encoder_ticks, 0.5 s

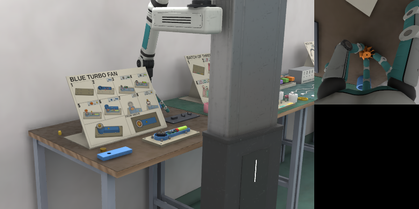R joints 7 85 73 0 22 10, 600 -67 15, 0 0 -100, 95 -30 0, 35, tips 0 -23 146, 107 -35 134, 15 22 146, -16 22 146, -107 -35 134. Torso joints 969. Base. Camera -951 1024 518, 78 -58 -24, -60 -80 1
2129,3015,2879,2051,2298,2163,35,0,-23,146,107,-35,134,15,22,146,-16,22,146,-107,-35,134,969,0,0,2048

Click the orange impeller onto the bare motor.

2173,2920,2979,2051,2292,2119,20,0,1,131,95,-31,142,2,3,134,-3,3,135,-100,-32,140,969,0,0,2048
